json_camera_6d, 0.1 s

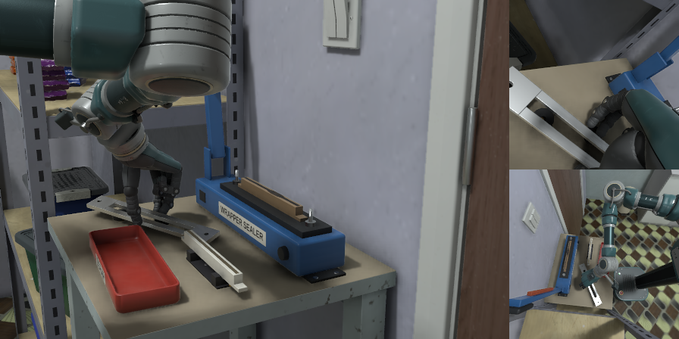R -177 73 997, 1 97 26, 48 -23 85, 43, tips 15 16 124, 23 77 125, 6 72 122, -10 41 59, -21 40 53. Base. Camera 350, -1 -97 -26
{"arm": {"position": [-0.177, 0.073, 0.997], "rotation": [-0.877, -0.115, 0.467, 0.481, -0.228, 0.846], "gripper": 0.043, "thumb": [0.015, 0.016, 0.124], "index": [0.023, 0.077, 0.125], "middle": [0.006, 0.072, 0.122], "ring": [-0.010, 0.041, 0.059], "little": [-0.021, 0.040, 0.053]}, "base": [0.000, 0.000, 0.000]}

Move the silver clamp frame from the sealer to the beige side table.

{"arm": {"position": [-0.176, 0.069, 0.995], "rotation": [-0.874, -0.119, 0.471, 0.486, -0.219, 0.846], "gripper": 0.037, "thumb": [0.015, 0.022, 0.124], "index": [0.023, 0.070, 0.125], "middle": [0.006, 0.073, 0.125], "ring": [-0.010, 0.040, 0.066], "little": [-0.022, 0.039, 0.060]}, "base": [0.000, 0.000, 0.000]}
